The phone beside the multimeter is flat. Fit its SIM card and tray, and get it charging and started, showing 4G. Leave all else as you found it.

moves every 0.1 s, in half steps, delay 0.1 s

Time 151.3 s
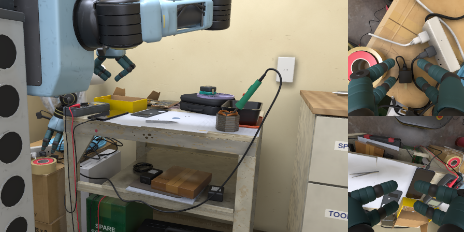C511 R455519491502598520401500512022t519481609i519519609m481519609r481480609e526468458 L378594547466594493481500598036t518526631i519474631m481474631r481527631e346498514

L497540496
L500536498
L500526498
hold
hold
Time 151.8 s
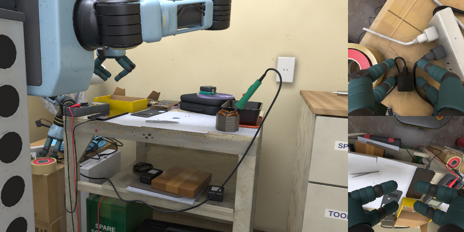C511 R455519491502598520401500512022t519481609i519519609m481519609r481480609e526468458 L378601547466594492478500598036t518526631i519474631m481474631r481527631e349503513

hold
hold
Lt500494500i500505500m500505500r500495500
hold
Lt500494500i500505500m500505500r500495500
Lt500498499i500502499m500502499r500498499
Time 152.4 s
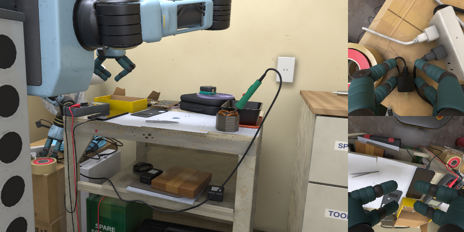C511 R455519491502598520401500512022t519481609i519519609m481519609r481480609e526468458 L378602547466594492478500598028t518521631i519478631m481477631r481523631e349503513

Lt500494498i500510497m500510497r500490497
Lt500488495i500519493m500520493r500480493
Lt500482492i500527487m500529487r500471487
Li500522489m500529487r500471487
Lt500510504i500487505m500501500r500499500
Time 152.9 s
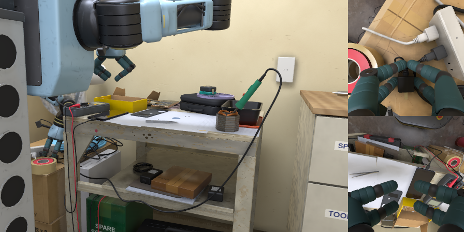C511 R455519491502598520401500512022t519481609i519519609m481519609r481480609e526468458 L378602547466594492478500598000t518508626i519496625m481480631r481520631e349503513

Lm500501501r500499501
Lm500502501r500498501
Li500492503
Lm500504500r500496500
Rm500500501r500500501 Lm500505499
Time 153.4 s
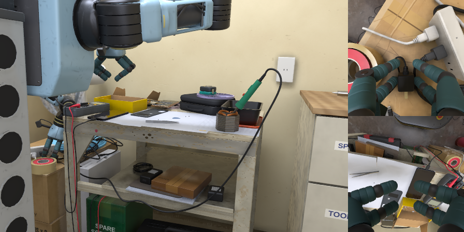C511 R455519491502598520401500512022t519481609i519519609m481519609r481480609e526468458 L378602547466594492478500598021t518519631i519482631m481478632r481522632e349503513

Rt500495507i500506507m500505507r500495507 Lr500495498
Rt500481518i500520519m500519519r500481519 Lm500506498
Rt500466521i500537522m500536522r500464522 Lr500494498
Rt500461514i500537516m500537516r500463516 Lm500506498
Rt500474506i500531506m500531506r500469506 Lm500506498r500493498
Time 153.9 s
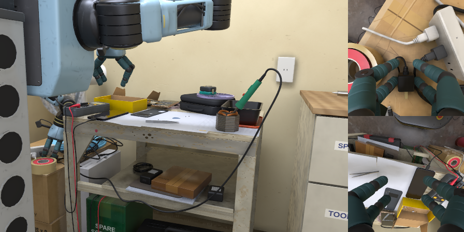C511 R455519491502598520401500512071t519456629i519543629m481542629r481458629e526468458 L378602547466594492478500598021t518519631i519481631m481479632r481521632e349503513

Rt500485500i500517500 Lm500507498
hold
Lr500492498
R498498500502500502500t500505500i500495500m500494500r500505500 L500496498m500508497
R493494505502500512500t500512500i500488500m500488500r500512500 L497480496r500491497
R488490512503498522500 L495458495
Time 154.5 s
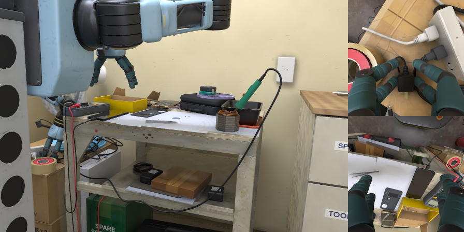C511 R455519491502598520401500512112t519435631i519565631m481565631r481435631e526468457 L378602547466594492478500598021t518519631i519481631m481479632r481521632e349503513

R482486517503498534500t500510499i500489499m500490499r500510499 L494430489m500509497e466452505
R479486520504498538500t500511499i500490499m500490499r500510499 L492408485500502498500r500491497
R479484522505500542500t500511500i500489500m500489500r500511500 L493396479500506498500m500510497r500490497
R477484524505500542500t500512500i500488500m500488500r500512500 L494390475500508498500
R477486524505500542500t500513500i500488500m500488500r500512500 L500388472500512498500m500511497
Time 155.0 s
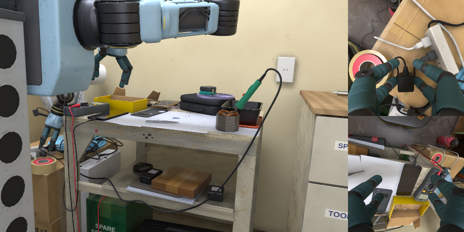C511 R450517495480595522403477511078t519454631i519548631m481548631r481451631e531472452 L377587544467594493480500598022t518519631i519481631m481479631r481521631e341494513

R477488524505500544500t500512500i500488500m500488500r500511500 L505386471501514496500
R476492524505500544500t500512500i500488500m500488500r500512500 L516388471501518494500r500489497
R476496526507500543500t500512500i500488500m500488500r500512500 L526390472499520494500m500512497
R474502526507498541500t500505500i500489500m500488500r500512500 L534390472499524494500
R474506528505498542500t500505500i500495500m500495500r500505500e511532480 L540392471499526494500
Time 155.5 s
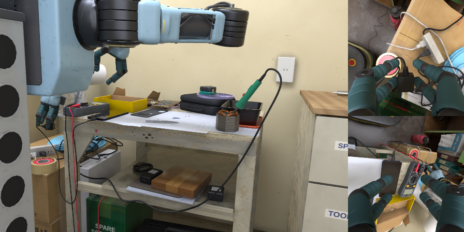C511 R445514500452584525415448510043t519472631i519531631m481531631r481468631e535479446 L379564539470595498491499600022t518519631i519481631m481479631r481521631e331483511

R472510529505498542500i500495500m500495500r500506500 L542392471499526494500m500512496r500488496
R470512529505500542500t500507499i500492498m500492498r500508498 L542394471499526492500m500513496
R470516529505500542500t500501500i500498500m500498500r500502500 L544396471499526492500r500487496e504458497
R470516529505500542500r500501500 L544396469499526492500e512452498
R470518529505500544500 L545398464499526492500e516456499
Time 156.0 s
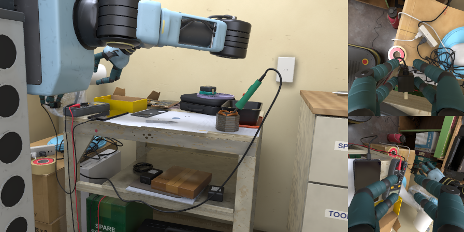C511 R438516507428565527435425507026t519479631i519521630m481521631r481478631e536487444 L388541533475597504510499600022t518519631i519481631m481479631r481521631e329474510

R470518529505500544500m500501500 L544404459499524494500m500514496r500486496
R468518529507500543500 L540418457499522494500
R468516529507500541500 L532436462499516496500m500514495
R468516529505500542500 L520460474499510496500
R468518527505500542500 Lm500515495r500485495
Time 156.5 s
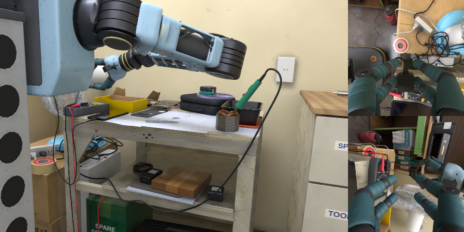C511 R431519514412538528461408504030t519477631i519523631m481523631r481477631e533500444 L397523525481598508527497596022t518519631i519481631m481479632r481521631e332466509

R466518530505500542500
R468518529505502542500 L500498498m500515495
R472516527504502538500
R477514520503502532500
R484508513503502522500 Lm500516494r500484494
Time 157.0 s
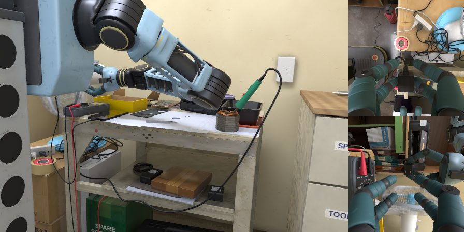C511 R424522520404510528490400501030t519477631i519523631m481523631r481477631e524519444 L398520524482598508528497596022t518519631i519481631m481480631r481521632e332465509

hold
Lr500483494
hold
Lm500517494
Lr500483494
hold
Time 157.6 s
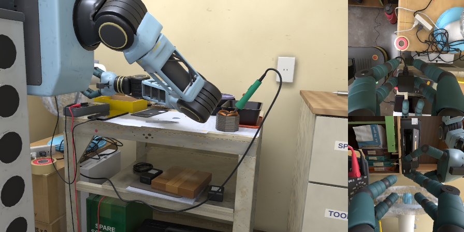C511 R422523522404500529500400500030t519477631i519523631m481523631r481477631e519525443 L398520524482598508528498596022t518519631i519481631m481480631r481520631e332465509

Lr500482494
R498498498
Re503494506 Lm500518493
R498498498500498500500 Lr500482493
Lr500481493
hold
R500500498500500500500 Lm500519493
hold
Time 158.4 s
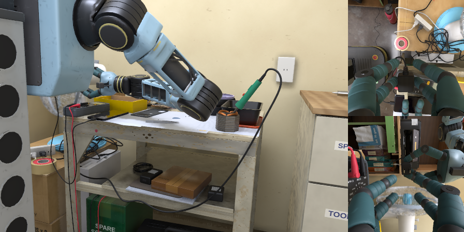C511 R422523522404500528500400500030t519477631i519523631m481523631r481477631e519524444 L398520524482598508528498596022t518519631i519481631m481480631r481520631e332465509

R492498499500500498500t500503499i500495499m500496499r500504499
R480498503499500496500t500510497i500484495m500485495r500516495 Lr500480493
R467496507499500492500t500504499i500493498m500494498r500507498
R458496513499502492500t500511497i500483494m500483494r500517494 Lm500520492
R456496513498502490500t500496502i500507503m500506503r500493503 Lr500480492
R459498511498502490500i500508503r500492503
